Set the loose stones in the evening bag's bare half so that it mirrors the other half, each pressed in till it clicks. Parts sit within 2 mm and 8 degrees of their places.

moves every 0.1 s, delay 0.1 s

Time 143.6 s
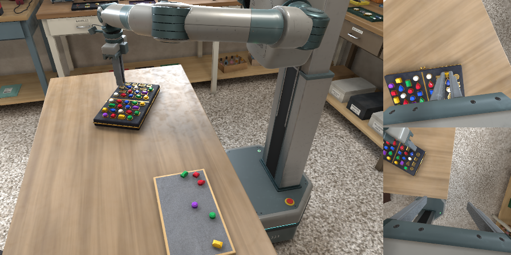C537 R469594581500600500479500598128e487540663 L429644517500600500517500598013e486563455

hold
hold
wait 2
L502499497
hold
hold
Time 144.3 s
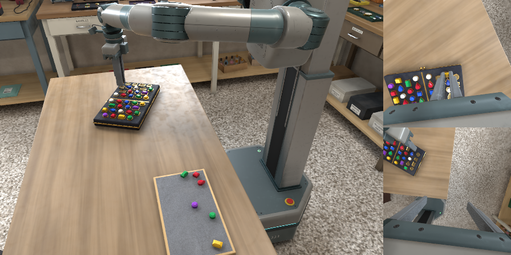C537 R469595581500600500479500598128e487540663 L429644516500600500517500598013e486563455

hold
hold
L501502499
L501505499
L502507499
L502508499
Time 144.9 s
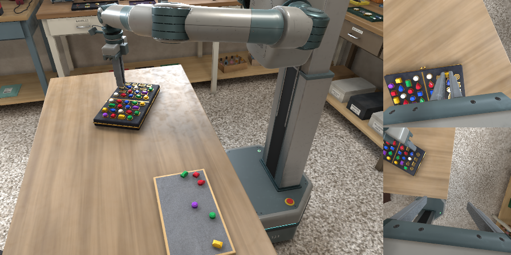C537 R469595581500600500479500598128e487540663 L429645516500600500517500598013e486564454

L502508499
L501509499
L501509499
L501512499
hold
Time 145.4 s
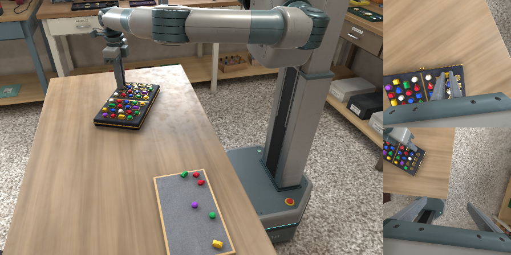C537 R469594581500600500479500598128e486540663 L429647516500600500517500598013e486565455

L501510499
L501505499
L501500499
L501499499
hold
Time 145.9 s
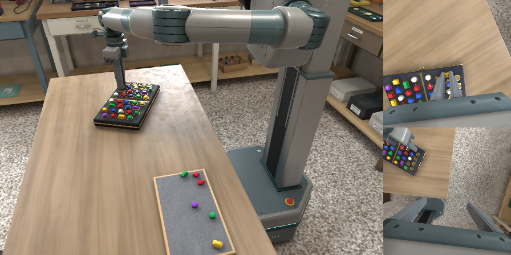C537 R469595581500600500479500598128e486540663 L429647516500600500518500598013e486565455

hold
hold
hold
hold
L501499499500500500510
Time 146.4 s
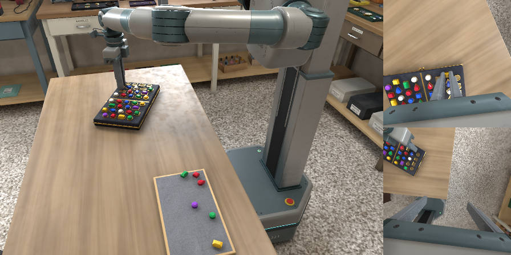C537 R469594581500600500479500598128e487540663 L429647516500600500518500598013e486565454

L501499499500500500506
hold
hold
L501495499
L501488499
L504484495
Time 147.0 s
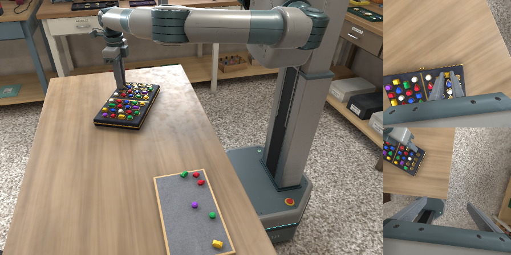C537 R469595581500600500479500598128e487540663 L429646516500600500518500598019e486564455

L508485487
L517490472500500500505e511490470
L526493452e519488451
L535496436
L540497428
